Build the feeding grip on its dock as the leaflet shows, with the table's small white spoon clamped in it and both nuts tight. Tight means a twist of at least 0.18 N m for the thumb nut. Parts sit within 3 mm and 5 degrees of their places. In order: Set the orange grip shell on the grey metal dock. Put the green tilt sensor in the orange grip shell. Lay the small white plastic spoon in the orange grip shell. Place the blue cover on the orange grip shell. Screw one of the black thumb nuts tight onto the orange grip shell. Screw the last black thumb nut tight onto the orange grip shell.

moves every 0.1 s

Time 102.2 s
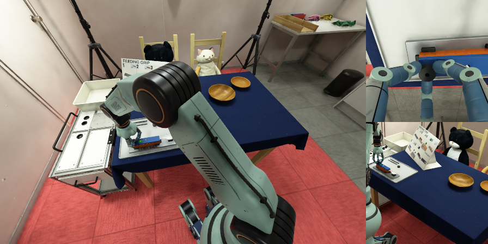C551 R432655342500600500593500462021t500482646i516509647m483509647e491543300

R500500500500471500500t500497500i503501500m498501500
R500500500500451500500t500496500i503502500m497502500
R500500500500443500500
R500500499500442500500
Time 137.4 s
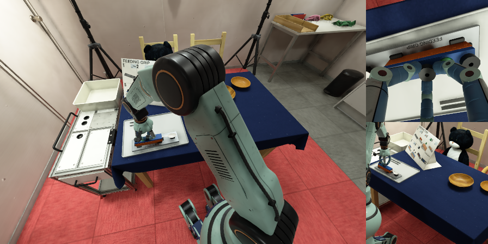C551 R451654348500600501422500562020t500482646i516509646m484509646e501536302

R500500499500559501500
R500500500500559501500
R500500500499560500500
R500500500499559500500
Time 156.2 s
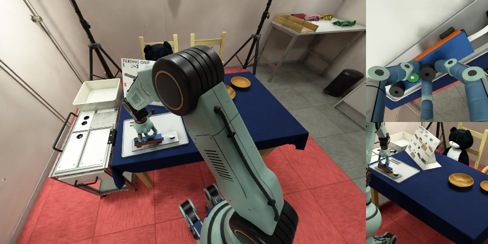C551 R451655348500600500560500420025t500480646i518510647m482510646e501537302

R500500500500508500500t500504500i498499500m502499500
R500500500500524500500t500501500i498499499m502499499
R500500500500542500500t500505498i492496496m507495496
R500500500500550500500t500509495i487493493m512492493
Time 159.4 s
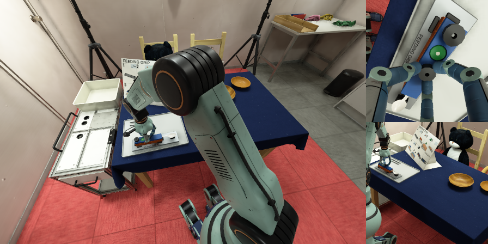C551 R451655348500600501479499598020t500482646i516509646m485509646e501537302

hold
hold
R501499500500521500500
R501499499500539500500
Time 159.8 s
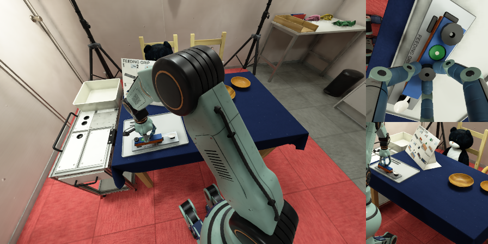C551 R451655348500600501491499600020t500482646i516509646m484509646e501537302

R500500499500529500500
R500500500i486496493m510490494
hold
hold
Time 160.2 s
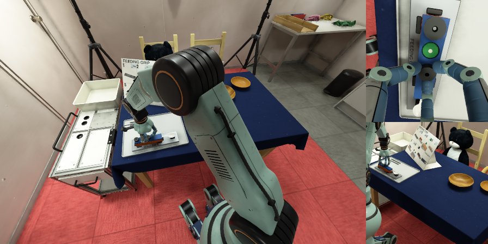C551 R451655348500600501517499599020t500482646i516508646m485509646e501537302

R500500500500512500500
R500500500500522501500
R500499500500516501500
hold
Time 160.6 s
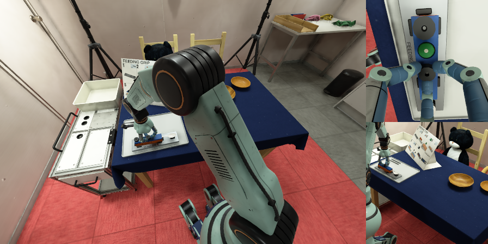C551 R451655348500600501536500593020t500482646i516508646m485510646e501537302

hold
R500500500500512500500i485497494m510489494
R500500499500522500500
R500499499500516500500
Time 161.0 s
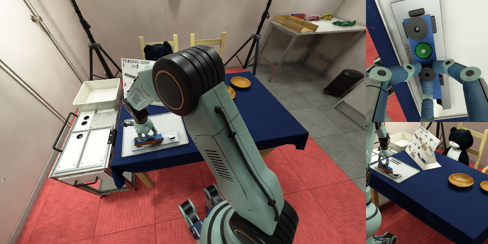C551 R451655348500600501551499586020t500482646i516508646m485510646e501537302

hold
R500500500i484498493m509488494
hold
R500500500500501500500
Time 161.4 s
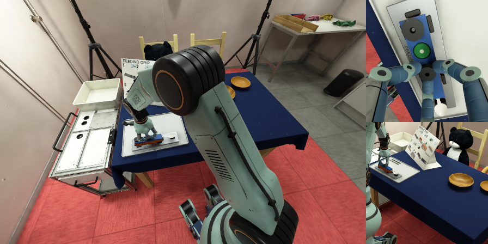C551 R451655348500600501555499584020t500482646i517508646m485510646e501537302

R500500500499510500500
R500500500499521500500i483499493m508487494
R500500500500518500500
hold
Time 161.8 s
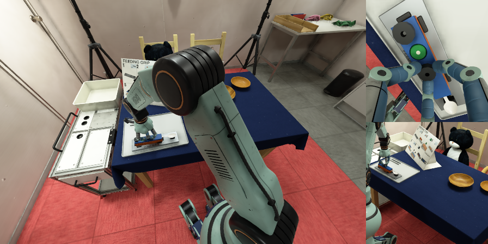C551 R451655348500600500570500571020t500482646i517508646m485510646e501537302

hold
R500500500500507500500
R500500500500512500500
R500500500500509500500i482501493m507485494
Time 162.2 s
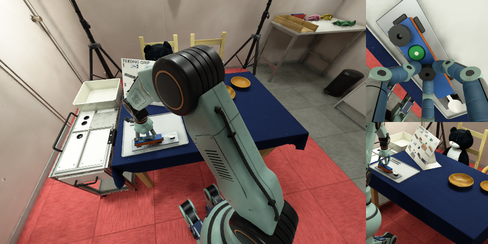C551 R451655348500600501577500564021t500482646i516508646m485511646e501537302

hold
hold
hold
Ri485502494m509484493
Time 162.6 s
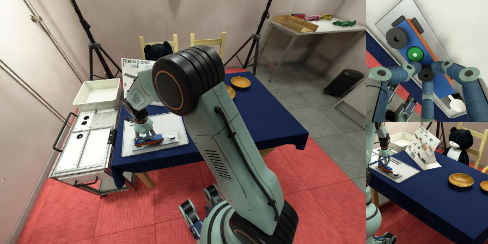C551 R451655348500600501578500562020t500482646i515507645m484511646e501537302

hold
R500500499500500500500t500508497i489499496m509489495
R500500499500498500500t500503499i495501499m503495499
R500500500500495500500t500499500i501501500m499500500
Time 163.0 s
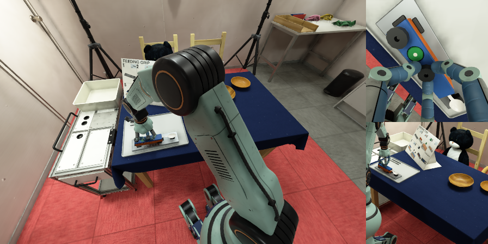C551 R451655348500600501577500564021t500481646i515507646m483511647e501537302

R500500500500493500500t500497500i502502500m497501500
R501501500500492500500t500497500i503502500m497501500
R500500500500490500500
R500500500500487500500
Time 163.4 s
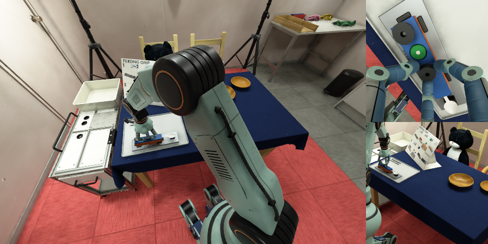C551 R451655348500600501568500573028t500478646i519509646m481512647e501537302

R500500500500479500500
R500499500500473500500
R500499500500481500500
R500500500500493500500
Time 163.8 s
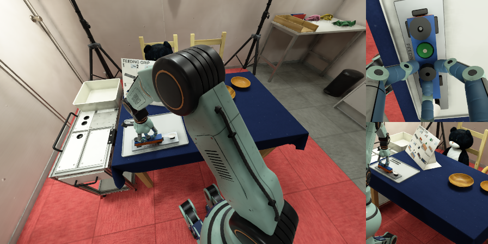C551 R451654348500600500543500591029t500478646i519510646m480512647e501537302

hold
hold
R500500501500501500500t500504500i496499500m505496499
R499500501500502500500
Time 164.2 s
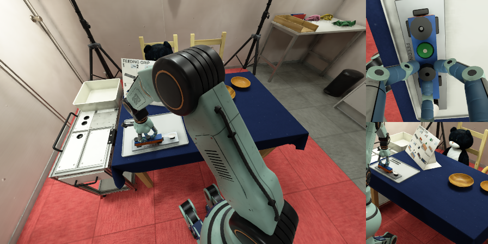C551 R451655348500600500542500591025t500480646i518509646m482511647e501537302

R500500500500503500500t500504500
R500500500500503500500t500501500i499500500m501499500
R500500500500502500500t500506497i491496496m509494496
R500501500500504500500t500511495i485492492m515491492
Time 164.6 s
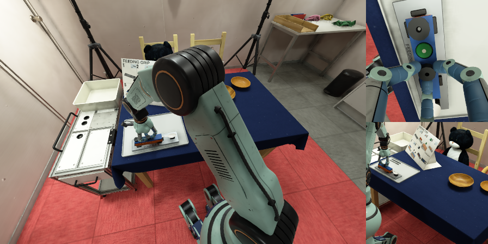C551 R451655348500600500546500589022t500482646i516509646m484510647e501537302

R500501500500515500500t500511494i484492491m516490491
R500500499500524500500i485492492
R500500499500518500500t500510495m514491492
R500500500t500511495i483494492m513488492
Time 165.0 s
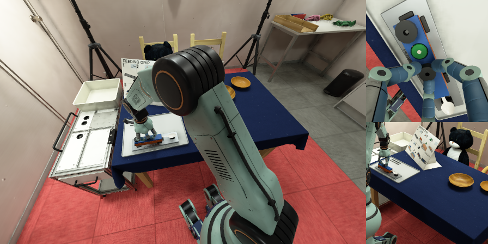C551 R451655348500600501566500575020t500482645i517506646m487512646e501537302

Rt500513494i480495490m514486490
Rt500514493i478494488m515485489
R500500500500501500500t500515492i476494487m516484488
R500500500500505500500t500515493
R500500500500509500500m515483489
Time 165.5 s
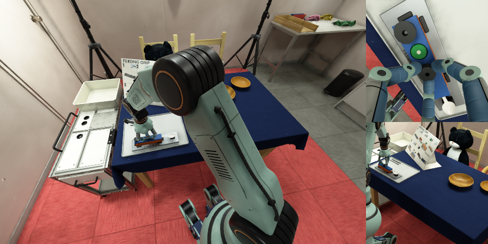C551 R451655348500600501568500573020t500483645i517506646m487511646e501537302

R500500500500507500500
hold
Ri476496488m515482489
hold
R500499500500501500500i475496488m514481489
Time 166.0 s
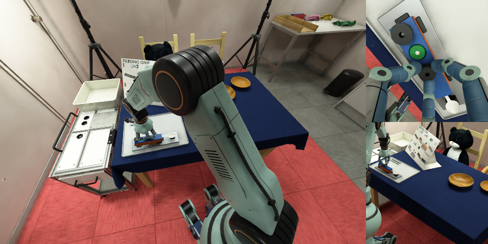C551 R451655348500600501572500569020t500482646i517506646m487511646e501537302

R501499499500504500500
R501500499500507500500
Ri475497487m513480488
hold
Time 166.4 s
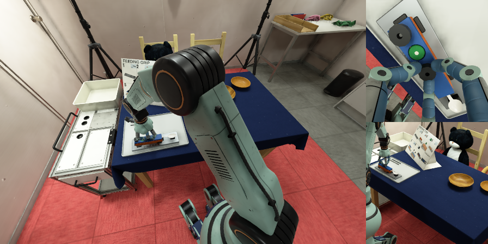C551 R451655348500600501576500565020t500482646i517505646m487511646e501537302

Rt501515492i474499487
hold
R501500499500502500500
R501500499500505500500t501515492m513479488
